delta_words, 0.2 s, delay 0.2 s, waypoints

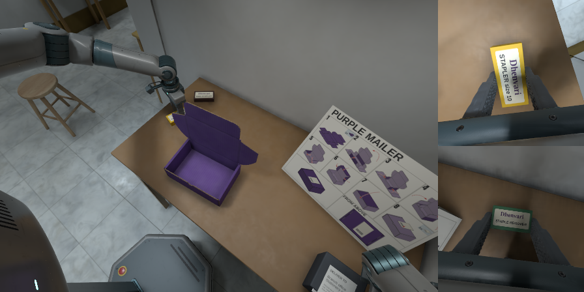R 441 745 -40, 40 88 -24, -51 0 -86, 69. L -207 750 649, -1 100 0, -57 0 82, 49. Base. Camera 1568, -2 84 53, 100 3 0

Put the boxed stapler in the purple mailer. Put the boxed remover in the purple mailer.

R down 1 tipaway 0 close 3 L right 0 close 2 B500500500
